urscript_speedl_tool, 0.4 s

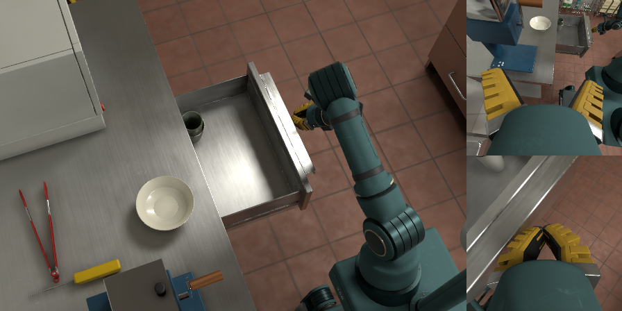R 241 1643 912, -64 70 30, 42 -1 91, 0. L 129 1266 108, -37 52 77, 92 10 38, 87. Camera 1747, 2 90 43, 100 -3 0

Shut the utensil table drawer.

speedl(in_tool([0.106, -0.151, 0.108, 0.09, 0.01, -0.09]), a=5) # right
rq_move(255) # right
speedl(in_tool([0.000, 0.000, 0.000, 0.00, 0.00, 0.00]), a=5) # left
rq_move(1) # left
